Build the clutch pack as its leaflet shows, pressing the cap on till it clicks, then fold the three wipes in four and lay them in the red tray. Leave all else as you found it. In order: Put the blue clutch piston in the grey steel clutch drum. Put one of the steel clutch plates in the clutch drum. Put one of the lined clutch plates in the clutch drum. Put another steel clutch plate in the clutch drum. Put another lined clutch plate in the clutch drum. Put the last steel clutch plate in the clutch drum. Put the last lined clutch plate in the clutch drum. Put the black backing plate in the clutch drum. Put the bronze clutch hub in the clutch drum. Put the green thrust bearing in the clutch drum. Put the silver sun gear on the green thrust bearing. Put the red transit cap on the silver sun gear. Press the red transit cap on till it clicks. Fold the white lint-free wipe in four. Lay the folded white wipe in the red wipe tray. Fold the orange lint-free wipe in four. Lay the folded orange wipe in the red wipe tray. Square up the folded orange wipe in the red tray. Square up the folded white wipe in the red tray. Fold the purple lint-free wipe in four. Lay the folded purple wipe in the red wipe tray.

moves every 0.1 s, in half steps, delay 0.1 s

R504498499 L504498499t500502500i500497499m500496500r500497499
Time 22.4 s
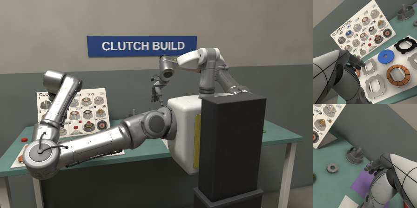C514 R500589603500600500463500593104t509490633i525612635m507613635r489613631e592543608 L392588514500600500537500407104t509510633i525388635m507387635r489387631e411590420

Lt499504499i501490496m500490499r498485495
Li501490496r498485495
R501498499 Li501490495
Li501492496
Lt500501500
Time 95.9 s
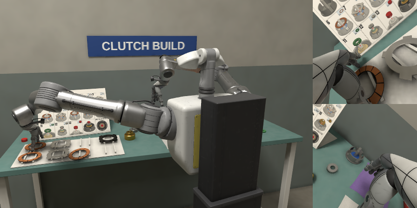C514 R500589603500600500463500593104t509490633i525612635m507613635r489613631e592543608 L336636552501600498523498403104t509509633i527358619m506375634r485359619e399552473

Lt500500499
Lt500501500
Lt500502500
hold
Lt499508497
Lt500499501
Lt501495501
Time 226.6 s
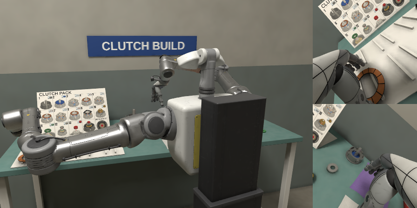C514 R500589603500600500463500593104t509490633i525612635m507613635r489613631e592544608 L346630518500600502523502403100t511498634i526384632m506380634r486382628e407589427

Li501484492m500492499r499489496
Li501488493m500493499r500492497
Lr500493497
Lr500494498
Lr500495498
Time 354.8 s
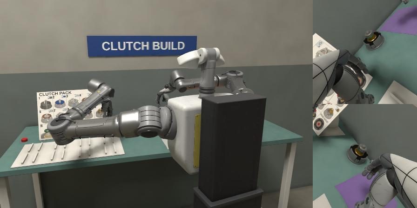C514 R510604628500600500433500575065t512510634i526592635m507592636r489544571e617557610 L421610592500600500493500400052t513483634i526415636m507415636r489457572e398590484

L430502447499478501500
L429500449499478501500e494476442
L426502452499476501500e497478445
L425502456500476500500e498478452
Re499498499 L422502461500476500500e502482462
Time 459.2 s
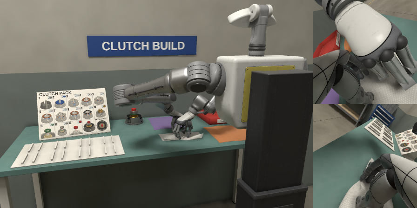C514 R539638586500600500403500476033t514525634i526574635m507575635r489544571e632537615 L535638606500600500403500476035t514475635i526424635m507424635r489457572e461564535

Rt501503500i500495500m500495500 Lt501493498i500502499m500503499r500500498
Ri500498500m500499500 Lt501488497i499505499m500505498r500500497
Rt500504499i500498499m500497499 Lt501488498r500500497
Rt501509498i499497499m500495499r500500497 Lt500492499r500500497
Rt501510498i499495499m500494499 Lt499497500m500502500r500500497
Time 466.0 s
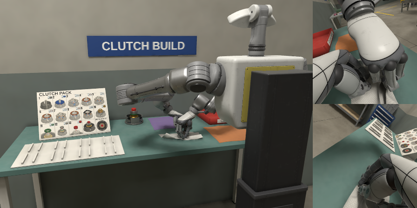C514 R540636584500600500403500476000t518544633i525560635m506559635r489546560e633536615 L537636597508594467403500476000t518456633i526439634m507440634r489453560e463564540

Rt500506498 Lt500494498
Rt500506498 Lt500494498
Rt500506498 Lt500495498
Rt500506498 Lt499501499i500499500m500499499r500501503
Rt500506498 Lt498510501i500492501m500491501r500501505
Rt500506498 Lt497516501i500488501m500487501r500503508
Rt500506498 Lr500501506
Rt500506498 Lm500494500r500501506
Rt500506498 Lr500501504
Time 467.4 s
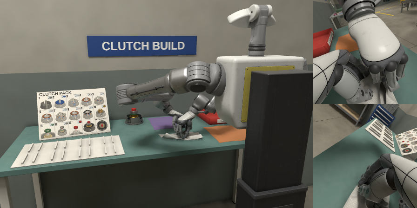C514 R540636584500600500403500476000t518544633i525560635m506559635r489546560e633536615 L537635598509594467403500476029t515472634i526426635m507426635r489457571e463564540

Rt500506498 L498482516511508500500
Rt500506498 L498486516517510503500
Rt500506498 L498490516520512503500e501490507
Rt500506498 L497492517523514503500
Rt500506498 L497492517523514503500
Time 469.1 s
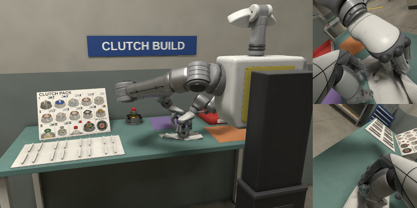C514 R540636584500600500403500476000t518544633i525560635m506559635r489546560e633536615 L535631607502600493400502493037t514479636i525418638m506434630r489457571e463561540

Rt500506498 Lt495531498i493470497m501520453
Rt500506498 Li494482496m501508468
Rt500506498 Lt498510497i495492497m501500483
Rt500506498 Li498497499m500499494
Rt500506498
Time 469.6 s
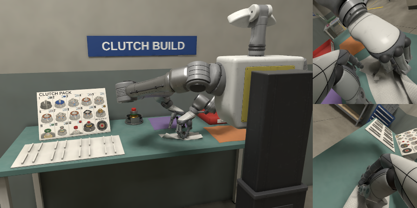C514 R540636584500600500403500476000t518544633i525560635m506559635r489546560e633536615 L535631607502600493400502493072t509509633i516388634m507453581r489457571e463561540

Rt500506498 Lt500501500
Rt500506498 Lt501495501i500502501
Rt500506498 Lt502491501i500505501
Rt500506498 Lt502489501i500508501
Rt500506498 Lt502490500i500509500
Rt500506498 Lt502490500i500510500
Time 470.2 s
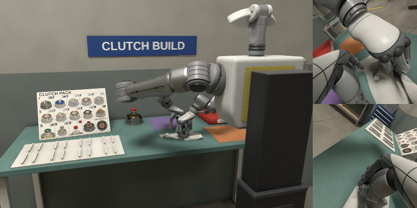C514 R540636584500600500403500476000t518544633i525560635m506559635r489546560e633536615 L535631607502600493400502493059t510500634i517395636m506453580r489457571e463561540

Rt500506498 Lt502490500i500510500
Rt500506498 Lt502490500i500510500
Rt500506498 Lt502489500i500511500
Rt500506498 Lt502490500i500511500
Rt500506498 Lt502491500i500511500
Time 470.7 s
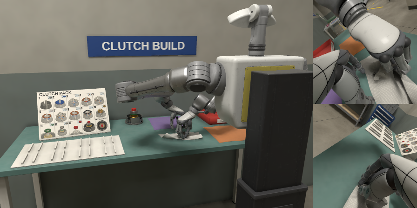C514 R540636584500600500403500476000t518544633i525560635m506559635r489546560e633536615 L535631607502600493400502493038t513486634i517410635m506453580r489457571e463561540

Rt500506498 Lt500501500i500502500
Rt500506498 Lt500497499i500505499m500500498r500499498
Rt500506498 Lt500502500i500503500m501500500r500499500
Rt500506498 Lt500497500i499504500
Rt500506498 Lt500500501i499500500m500500501r500500501
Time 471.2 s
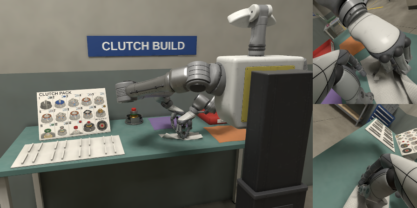C514 R540636584500600500403500476000t518544633i525560635m506559635r489546560e633536615 L535631607502600493400502493026t514479634i517421635m507453579r489456570e463561540

Rt500506498 Lt500494499i500505499m500500499r500500499
Rt500506498 Lt500499500i500501500m499500500r500501500
Rt500506498 Lt500498500i500501500
Rt500506498 Lt500495500i501504500m500500499r500500499
Rt500506498 L501500499t500500501i500499500m500500501r500500501
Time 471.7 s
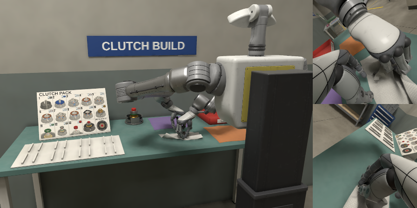C514 R540636584500600500403500476000t518544633i525560635m506559635r489546560e633536615 L535631607502600493400502493022t514476634i516423635m506453580r489457571e463561540

Rt500506498 L501502499t500501500r500500501
Rt500506498 L503502497r500500501
Rt500506498 L504502499
Rt500506498 L504504499
Rt500506498 L501504499
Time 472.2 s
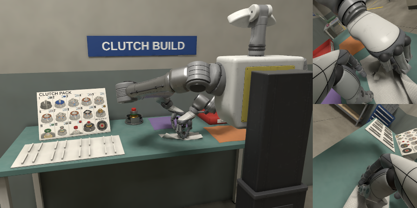C514 R540636584500600500403500476000t518544633i525560635m506559635r489546560e633536615 L535632607502600493400502494022t514476634i517422635m507453580r489457572e463561540

Rt500506498 L501504499
Rt500506498
Rt500506498 L503502497
Rt500506498 L503502497
Rt500506498
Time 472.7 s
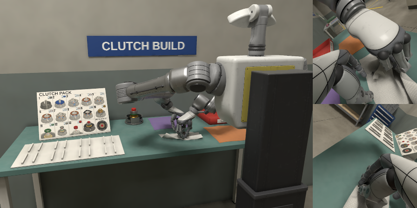C514 R540636584500600500403500476000t518544633i525560635m506559635r489546560e633536615 L535633607502600493400502493022t514476634i517422635m507453580r489457572e463562540

Rt500506498
Rt500506498
Rt500506498 L501498499
Rt500506498
Rt500506498
Rt500506498
Rt500506498 L503500497
Rt500506498 L503502497
Rt500506498 L504506499
Rt500506498 L503508500
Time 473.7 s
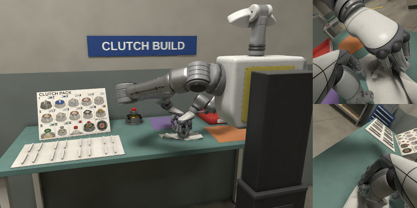C514 R540636584500600500403500476000t518544633i525560635m506559635r489546560e633536615 L535634606502600493400502493022t514476634i517422635m507453580r489457572e463562540

Rt500506498 L503512497
Rt500506498 L503514497
Rt500506498 L504512499
Rt500506498 L504510499
Rt500506498 L503506497
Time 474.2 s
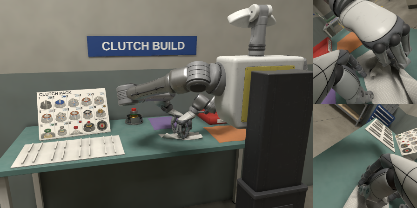C514 R540636584500600500403501476000t518544633i525560635m506559635r489546560e633536615 L535638607502600493400502493022t514476634i516422635m507453580r489457572e464565540

Rt500506498
Rt500506498
Rt500506498
Rt500506498 L503502497
Rt500506498
Rt500506498 Lt500498500i499501500
Rt500506498 Lt501495500i500505500
Rt500506498 Li500508500
Rt500506498 Li500505500
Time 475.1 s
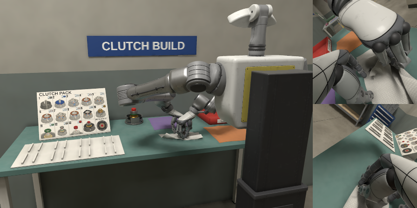C514 R540636584500600500403500476000t518544633i525560635m506559635r489546560e633536615 L535638607502600493400501493020t514475634i516424635m507453580r489457572e464565540

Rt500506498 Lt501495500i500505500
Rt500506498 Lt500499500i500501500
Rt500506498 Lt501494499i501505499m500500499r500500499
Rt500506498 Lt501489498i501510498m500500497r500500497
Rt500506498 Lt501487497i501511497m500500496
Rt500506498 Lt501487498r500500497
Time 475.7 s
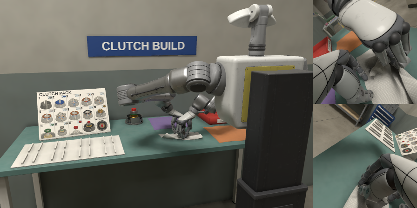C514 R540636584500600500403501476000t518544633i525560635m506559635r489546560e633536615 L535638607501600493400501493009t515470634i518437634m507453578r489457569e464565540

Rt500506498 Lt500490498i500504499m500500497r500500497
Rt500506498 Lt500493499i500502500m500500497r500500497
Rt500506498 Lt500494499i500502500m500500497r500500497
Rt500506498 Lt500496499i501503500m500500497r500499497
Rt500506498 Lt500496499m500500497r500499497
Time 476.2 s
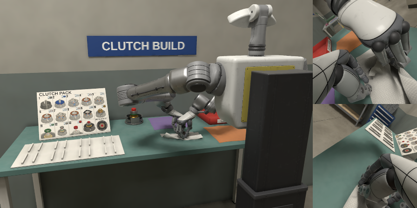C514 R540636584500600500403500476000t518544633i525560635m506559635r489546560e633536615 L535638606502600493400501493000t517462632i518441633m507453573r489456565e464565540

Rt500506498 Lt499498500i500501500m500500497r500499497
Rt500506498 Lt499501501i499499501m500499497r500499498
Rt500506498 Lt499500501i499499501m500499499r500499499
Rt500506498 Lt499497499i500503499m500499499r500499499
Rt500506498 Lt500495499i501505499m500499499r500499499
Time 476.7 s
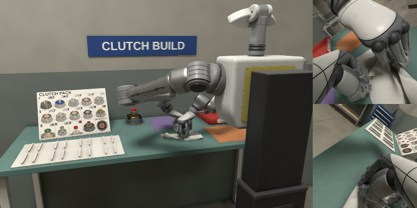C514 R540636584500600500403500476000t518544633i525560635m506559635r489546560e633536615 L535638606502600493400502493000t517459633i518443634m507452569r489455562e464565540

Rt500506498 Lt500495499
Rt500506498 Lt500496499
Rt500506498 Lt500495499i501504499m500500499
Rt500506498 Lt500495499
Rt500506498 Lt500495498
Rt500506498 Lt500494498i500505498
Rt500506498 Lt500494498
Rt500506498 L501498499t500494498
Rt500506498 Lt500494499
Rt500506498 Lt500494498
Rt500506498 Lt500494498
Rt500506498 Lt500494498
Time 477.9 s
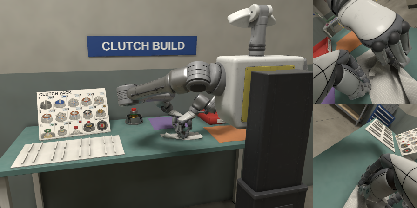C514 R540636584500600500403500476000t518544633i525560635m506559635r489546560e633536615 L535638606502600493400502493000t517457633i518445634m507452568r489454561e464565540

Rt500506498 Lt500494498
Rt500506498 L503492497t500494498
Rt500506498 L503486497t500494498
Rt500506498 L503484500t500494498
Rt500506498 L503484500t500494498i501506498
Rt500506498 Lt499503502i499496502m500501513r500503511
Rt500506498 Lt500500502i500499502
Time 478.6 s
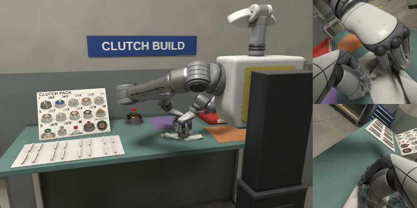C514 R540636584500600500403500476000t518544633i525560635m506559635r489546560e633536615 L535636606502600493400502493000t517457633i518445634m507452568r489454561e464564540

Rt500506498 Li500501501
Rt500506498 Lt501496500
Rt500506498 Lt500498500i500501500
Rt500506498 L506498497500502500500t499505500i499493501
Rt500506498 L509496497501504499500t497516500i498482501
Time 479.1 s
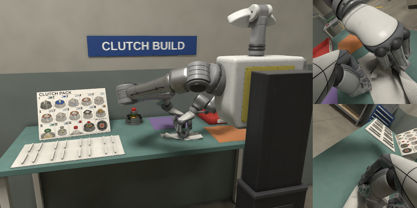C514 R540636584500600500403500476000t518544633i525560635m506559635r489546560e633536615 L535636606502600493400502493000t517457635i518443636m507453581r489457572e464564540

Rt500506498 L513494496503508500500t496522499i498476499
Rt500506498 L514494495503510500500t497518499i499479498
Rt500506498 L513494496i500489498
Rt500506498 L509496497501504501500
Rt500506498
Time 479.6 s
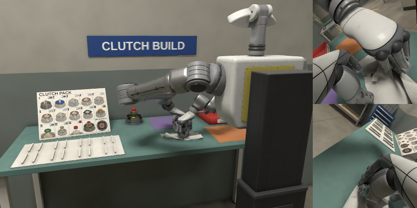C514 R540636584500600500403500476000t518544633i525560635m506559635r489546560e633536615 L538635606502600494400502500029t514480634i516418635m507453581r489457572e465564542

Rt500506498
Rt500506498
Rt500506498
Rt500506498
Rt500506498 L504500499
Rt500506498 L503502497500498500500
Rt500506498 L503506497500496500500
Rt500506498 L503510497500496500500
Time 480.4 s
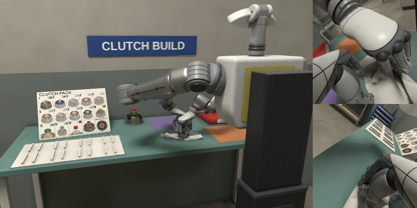C514 R540636584500600500403500476000t518544633i525560635m506559635r489546560e633536615 L538635606502600495400502500029t513481634i516418635m507453581r489457572e465564542

Rt500506498 L503512497500496500500
Rt500506498 L503510497500494500500
Rt500506498 L503506497
Rt500506498 L503504497
Rt500506498
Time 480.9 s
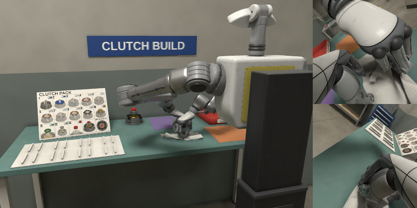C514 R540636584500600500403500476000t518544633i525560635m506559635r489546560e633536615 L538638606502600495400502496029t513481634i516418635m507453581r489457572e465566540

Rt500506498
Rt500506498
Rt500506498
Rt500506498 Lt501497500i500501500
Rt500506498 Lt501494500i500505500
Rt500506498 L506500497t502490500i500508500
Rt500506498 L509500497t502488500i500511500
Rt500506498 L510502499t500498500i500502500
Rt500506498 L509502497t500495499i500505499m500500498r500500499
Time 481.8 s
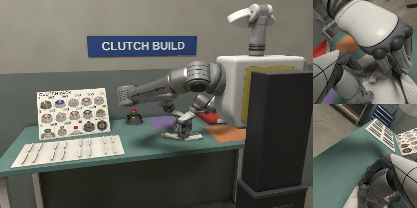C514 R540636584500600500403501476000t518544633i525560635m506559635r489546560e633536615 L538638606502600495400502496020t515474634i516424635m507453581r489457572e465566541

Rt500506498 L507502499t501490498i501510498m500500496r500500497
Rt500506498 L509502497t501488498i501510498
Rt500506498 L509500497t500490498m500500497r500500497e504498507
Rt500506498 Lt500493499i501505499m500500497r500500497
Rt500506498 Lt500495499m500500497r500500497
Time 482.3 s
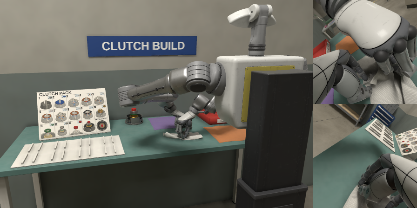C514 R540636584500600500403501476000t518544633i525560635m506559635r489546560e633536615 L540638606502600494400502496004t516464632i517435633m507453576r489457568e465566542

Rt500506498 Lt499497499i500504499m500500497r500500497
Rt500506498 Lt499497499m500500497r500499497
Rt500506498 Lt499498500i500503500m500500497r500499497
Rt500506498 Lt499498500m500500497r500499497
Rt500506498 Lt499498500i500502500m500500497
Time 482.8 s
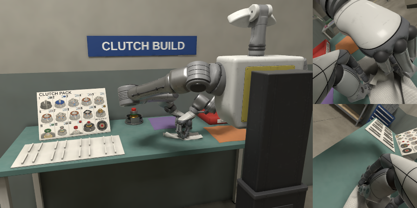C514 R540636584500600500403501476000t518544633i525560635m506559635r489546560e633536615 L540638606502600495400502496000t517459632i518439633m507453571r489456563e465566541

Rt500506498 Lt499499500i500501500m500499498r500499498
Rt500506498 Lt499498500i500503500m500499498
Rt500506498 Lt499497499r500498499
Rt500506498 Lt500496499i501504499
Rt500506498 Lt500496499i501505499
Rt500506498 Lt500496499
Rt500506498 Lt500496499
Rt500506498 Lt500495499i501505498
